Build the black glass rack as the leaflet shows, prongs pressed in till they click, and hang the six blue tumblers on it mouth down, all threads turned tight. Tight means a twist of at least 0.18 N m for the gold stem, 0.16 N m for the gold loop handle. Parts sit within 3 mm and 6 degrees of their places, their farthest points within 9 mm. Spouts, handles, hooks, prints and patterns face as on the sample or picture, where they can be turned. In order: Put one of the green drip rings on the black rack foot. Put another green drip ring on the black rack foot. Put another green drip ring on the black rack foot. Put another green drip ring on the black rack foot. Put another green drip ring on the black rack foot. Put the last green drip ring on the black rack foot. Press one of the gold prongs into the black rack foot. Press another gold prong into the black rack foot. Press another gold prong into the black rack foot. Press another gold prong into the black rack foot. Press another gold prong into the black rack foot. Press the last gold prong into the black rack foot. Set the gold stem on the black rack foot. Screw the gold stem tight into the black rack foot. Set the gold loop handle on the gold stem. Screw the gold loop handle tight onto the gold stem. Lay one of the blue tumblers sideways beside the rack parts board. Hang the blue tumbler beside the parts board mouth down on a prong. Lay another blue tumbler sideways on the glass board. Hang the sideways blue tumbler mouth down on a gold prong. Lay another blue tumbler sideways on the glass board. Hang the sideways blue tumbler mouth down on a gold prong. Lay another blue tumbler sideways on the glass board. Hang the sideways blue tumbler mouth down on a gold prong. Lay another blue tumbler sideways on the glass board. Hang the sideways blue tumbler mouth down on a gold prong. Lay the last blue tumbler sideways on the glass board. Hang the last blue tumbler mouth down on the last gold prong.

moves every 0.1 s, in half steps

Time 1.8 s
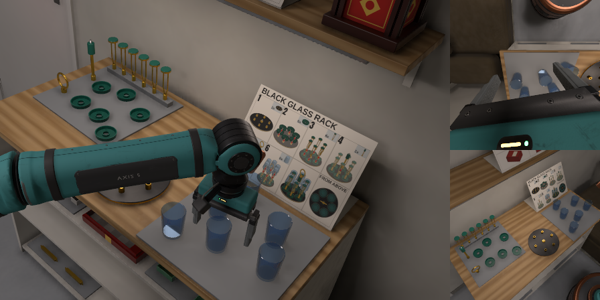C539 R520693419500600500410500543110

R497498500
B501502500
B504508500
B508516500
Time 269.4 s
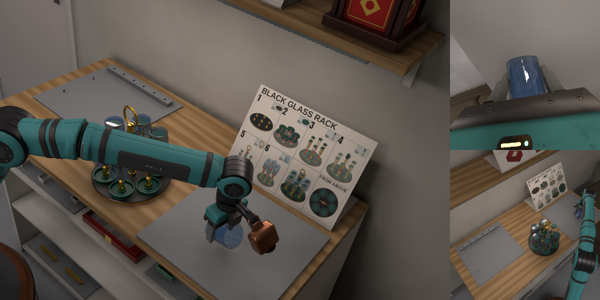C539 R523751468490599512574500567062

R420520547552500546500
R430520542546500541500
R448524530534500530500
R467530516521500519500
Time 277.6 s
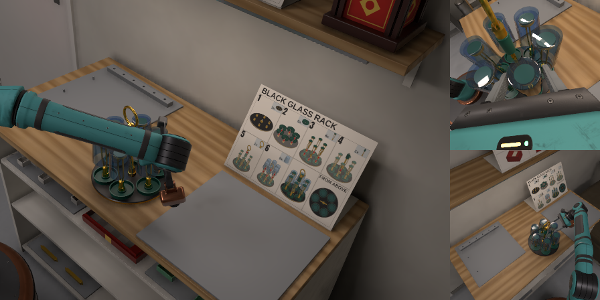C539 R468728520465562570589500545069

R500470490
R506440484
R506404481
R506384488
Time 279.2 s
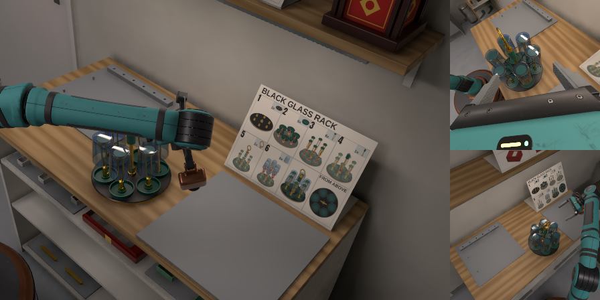C539 R481699508466562570590500544110

hold
hold
hold
hold
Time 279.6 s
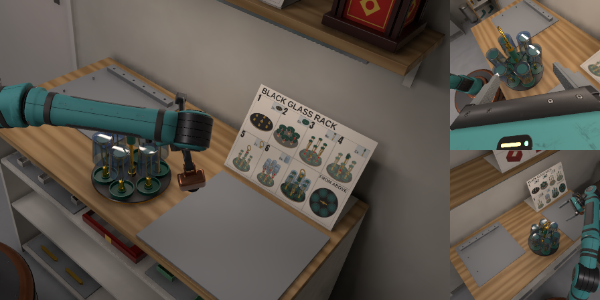C539 R480699507465562570590500545110

hold
hold
hold
hold
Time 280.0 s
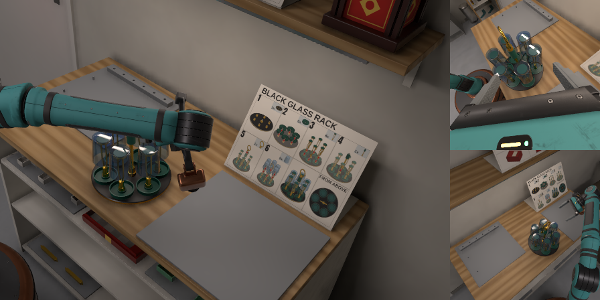C539 R480699507465562570590500545110

done
